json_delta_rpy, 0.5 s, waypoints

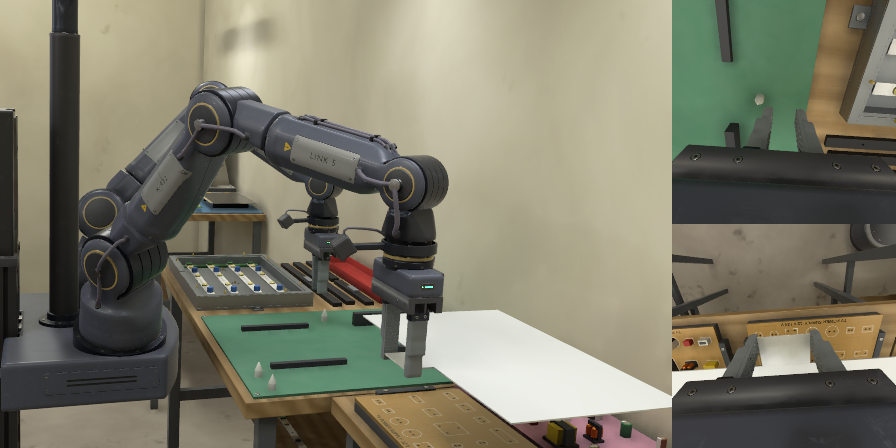R 357 -662 148, 0 0 -100, 0 100 0, 59. L 496 36 68, 0 0 -100, 1 100 0, 26. Base. Camera -70 -1522 465, 35 92 -15, 94 -35 6

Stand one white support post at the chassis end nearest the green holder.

{"right": {"position": {"x": 0.2, "y": 0.1, "z": 0.8}, "rotation": {"roll": 0.0, "pitch": -0.5, "yaw": 0.0}, "grip": 0.45}, "left": {"position": {"x": 1.7, "y": -36.4, "z": -24.5}, "rotation": {"roll": -0.2, "pitch": -0.1, "yaw": 0.0}}}
